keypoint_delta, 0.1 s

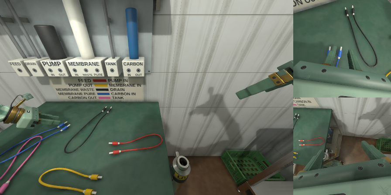R 307 132 238, -20 83 52, 94 1 34, 110. L -467 374 358, 50 72 48, 70 -1 -71, 34. Base. Head 0 33. Camera 454, 0 55 84, 100 0 0

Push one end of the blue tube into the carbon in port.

R500500500 L500500500 B500500500
